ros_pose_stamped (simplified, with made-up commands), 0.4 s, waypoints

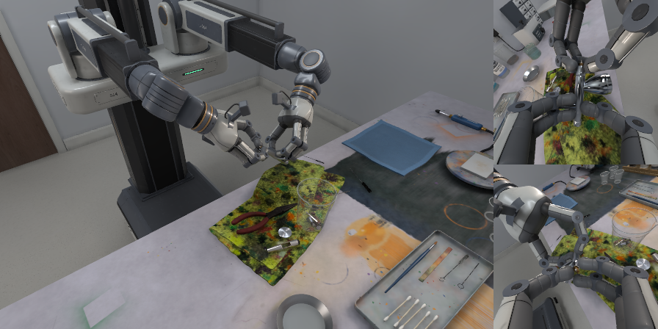R 698 4 128, 25 72 -65, 84 -50 -23, 1, tips 0 -11 129, 12 11 131, -12 3 128. L 718 35 101, 32 -73 -60, -91 -6 -42, 5, tips 0 15 130, 12 -7 131, -12 -7 131. Camera 1149 -351 543, -65 44 -62, 59 81 -3
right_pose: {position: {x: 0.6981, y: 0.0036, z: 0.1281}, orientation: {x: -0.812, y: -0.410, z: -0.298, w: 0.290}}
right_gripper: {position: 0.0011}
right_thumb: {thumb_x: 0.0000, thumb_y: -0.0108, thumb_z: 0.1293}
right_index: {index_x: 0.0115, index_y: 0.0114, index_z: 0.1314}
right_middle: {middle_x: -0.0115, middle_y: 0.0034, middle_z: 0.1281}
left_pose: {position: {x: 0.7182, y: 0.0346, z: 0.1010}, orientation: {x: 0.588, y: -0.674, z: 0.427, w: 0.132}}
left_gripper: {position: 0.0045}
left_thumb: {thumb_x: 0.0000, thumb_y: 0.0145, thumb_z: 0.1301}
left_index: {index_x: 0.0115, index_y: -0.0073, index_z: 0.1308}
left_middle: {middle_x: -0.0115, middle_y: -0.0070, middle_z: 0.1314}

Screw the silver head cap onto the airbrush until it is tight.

right_pose: {position: {x: 0.6962, y: 0.0076, z: 0.1303}, orientation: {x: -0.906, y: -0.073, z: -0.172, w: 0.380}}
right_gripper: {position: 0.0000}
right_thumb: {thumb_x: 0.0000, thumb_y: -0.0028, thumb_z: 0.1243}
right_index: {index_x: 0.0115, index_y: 0.0014, index_z: 0.1264}
right_middle: {middle_x: -0.0115, middle_y: 0.0014, middle_z: 0.1271}
left_pose: {position: {x: 0.7182, y: 0.0344, z: 0.1016}, orientation: {x: 0.589, y: -0.674, z: 0.427, w: 0.132}}
left_gripper: {position: 0.0000}
left_thumb: {thumb_x: 0.0000, thumb_y: -0.0039, thumb_z: 0.1175}
left_index: {index_x: 0.0115, index_y: 0.0092, index_z: 0.1191}
left_middle: {middle_x: -0.0115, middle_y: 0.0109, middle_z: 0.1177}
